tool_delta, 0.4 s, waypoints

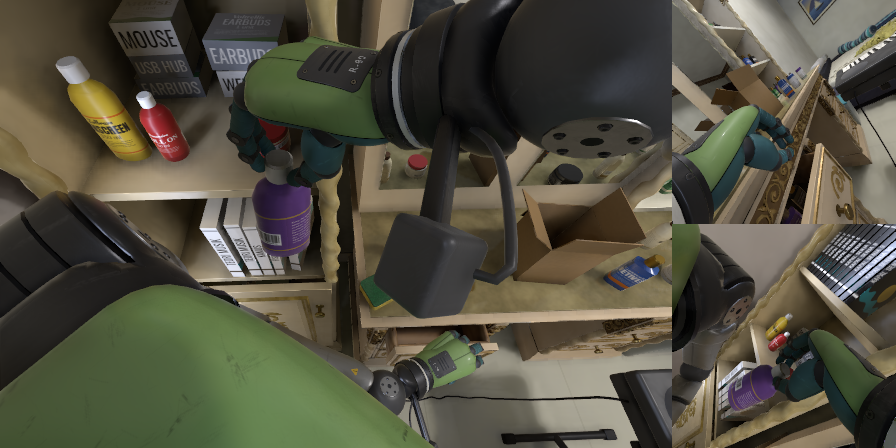R -51 205 194, -30 92 25, -83 -38 42, 19, tips 15 29 124, 23 61 125, 5 64 125, -10 43 56, -22 42 51. L 264 682 112, 53 81 27, -75 59 -31, 4, tips 15 -37 124, 24 -57 126, 6 -56 126, -10 -40 66, -21 -39 60. Camera 1438, 0 84 54, 100 0 0

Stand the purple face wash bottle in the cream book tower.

R475618543501485523485t503531487i498487495m500486494r500500500l501499501 L500500500500500500499t500500500i500500500m500499499r500500501l501500500
